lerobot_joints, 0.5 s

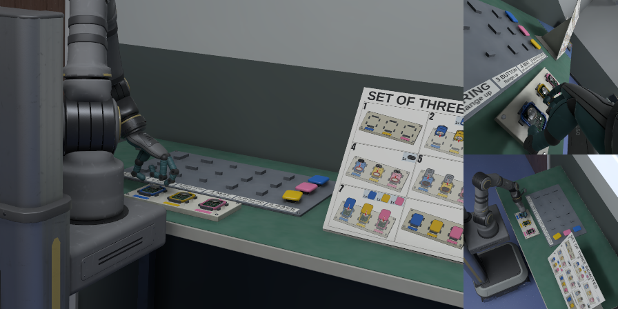R joints -44 12 -17 134 -35 58 143, 327 32 23, 0 0 -100, 0 -100 0, 31, tips 13 9 91, 13 69 91, 5 37 62. Torso joints 485. Base. Camera -993 -824 503, 86 44 -25, 47 -88 6
{"j1.pos": -44.4, "j2.pos": 12.4, "j3.pos": -16.5, "j4.pos": 134.3, "j5.pos": -34.8, "j6.pos": 57.9, "j7.pos": 142.7, "grip.pos": 39, "thumb_x.pos": 13.0, "thumb_y.pos": 8.9, "thumb_z.pos": 91.1, "index_x.pos": 12.8, "index_y.pos": 69.4, "index_z.pos": 91.2, "middle_x.pos": 5.3, "middle_y.pos": 36.6, "middle_z.pos": 61.9, "t1.pos": 485.5, "forward.pos": 0.0, "left.pos": 0.0, "turn_left.pos": 0.0}

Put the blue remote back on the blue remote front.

{"j1.pos": -43.7, "j2.pos": 11.4, "j3.pos": -17.2, "j4.pos": 133.7, "j5.pos": -35.2, "j6.pos": 58.7, "j7.pos": 140.9, "grip.pos": 39, "thumb_x.pos": 13.1, "thumb_y.pos": 8.9, "thumb_z.pos": 91.1, "index_x.pos": 12.3, "index_y.pos": 69.2, "index_z.pos": 91.2, "middle_x.pos": 5.4, "middle_y.pos": 36.6, "middle_z.pos": 61.2, "t1.pos": 485.5, "forward.pos": 0.0, "left.pos": 0.0, "turn_left.pos": 0.0}
